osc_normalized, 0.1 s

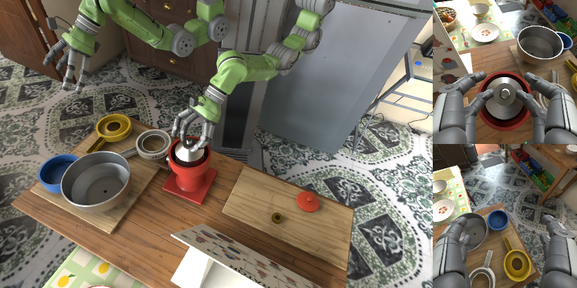R 463 -568 360, 51 -49 -71, -70 -72 0, 126, tips 18 -74 147, 18 74 147, -18 74 147, -18 -74 147. L 565 -190 236, 53 -45 -72, -65 -76 0, 64, tips 18 40 147, 18 -40 147, -18 -26 149, -18 26 149. Base. Camera 1051 -93 807, -65 -1 -76, -8 100 5

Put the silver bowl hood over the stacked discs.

[0.000, 0.000, 0.000, 0.000, 0.000, 0.000, -1.00, 0.000, 0.000, 0.000, 0.000, 0.000, 0.000, 0.000, 0.000, 0.000, 0.000, 0.000, 0.000, 0.000, 0.000, 0.000, 0.000, 0.000, 0.000, -0.07, 0.000, 0.010, 0.000, 0.000, -0.010, 0.000, 0.000, 0.000, 0.000, 0.000, 0.000, 0.000, 0.000, 0.000, 0.000]
